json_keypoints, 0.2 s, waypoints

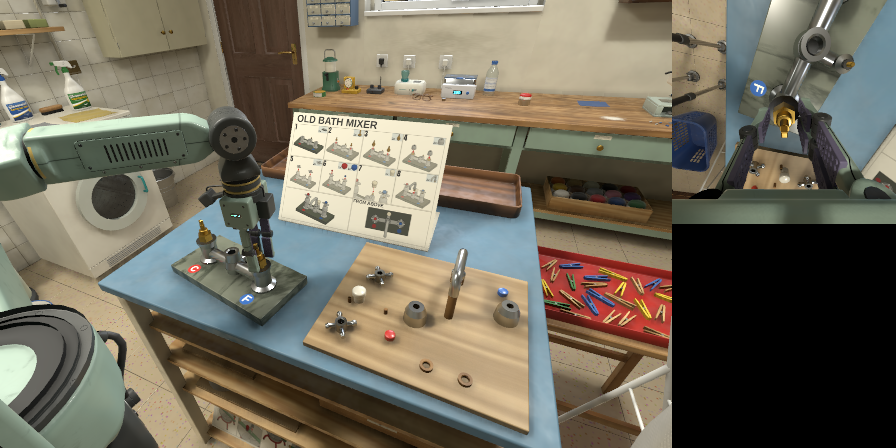R 610 97 103, 0 0 -100, 98 21 0, 36. Base. Camera 216 -256 508, 76 35 -56, 40 -92 -4
{"arm": {"points": [609.0, 96.6, 223.1, 582.4, 90.8, 103.0, 636.7, 102.6, 103.2]}, "base": [0.0, 0.0, 0.000]}

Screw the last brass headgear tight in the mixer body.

{"arm": {"points": [609.1, 96.9, 222.9, 582.5, 90.5, 102.8, 636.5, 103.7, 103.0]}, "base": [0.1, 0.0, 0.000]}
